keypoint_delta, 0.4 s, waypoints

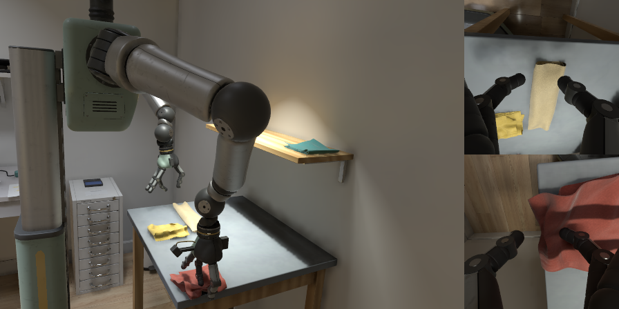R -33 537 773, 1 100 -3, -48 4 87, 44, tips 0 -32 145, 23 103 129, 0 30 147, -23 102 129. L -230 467 1364, 17 99 -1, 86 -15 48, 40, tips 0 30 145, 23 -100 132, 0 -28 147, -23 -100 131. Base. Camera 560, 2 22 98, 100 -7 0

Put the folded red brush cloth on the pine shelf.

R512502476499500504503500496t500500500i500500500m500500499r500500500 L500500500496501498504499502t500500500i500497497m500500500r500497497 B500500500
